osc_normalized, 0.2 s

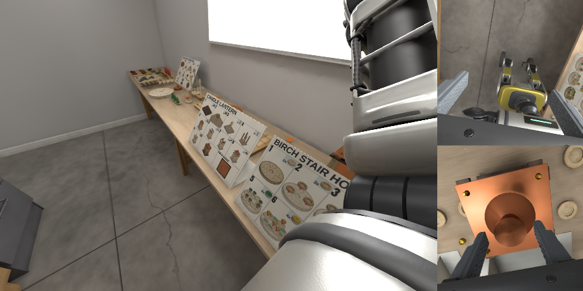R 112 -660 1093, -1 0 -100, -100 0 1, 62. L 305 152 1414, 0 0 -100, 0 -100 0, 110. Base. Head -35 40. Camera 110 -49 1371, 63 -44 -64, -57 -82 0

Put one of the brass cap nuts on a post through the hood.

[-0.116, 0.080, 0.163, 0.000, 0.000, 0.000, -0.13, 0.000, 0.000, 0.000, 0.000, 0.000, 0.000, -1.00, 0.000, 0.000, 0.000, 0.000, 0.000]
